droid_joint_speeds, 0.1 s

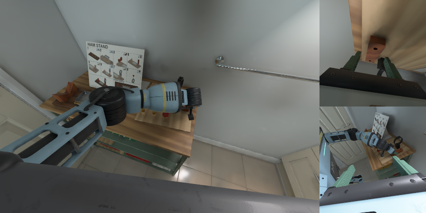R joints 33 57 43 130 -56 91 -14, 328 -319 370, 36 82 -45, 90 -43 -6, 110. L joints 101 -7 -96 63 -137 65 -105, 627 -110 54, 61 -9 -79, 14 99 0, 68. Torso joints 424. Base. Camera 181 8 528, 64 7 -77, 11 -99 0

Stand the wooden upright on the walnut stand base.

[0.00, 0.00, 0.00, 0.01, 0.00, 0.00, 0.00, 0.00, -0.10, -0.13, -0.04, -0.37, -0.01, -0.21, -0.11, 0.39, 0.000, 0.000, 0.000, 0.00]
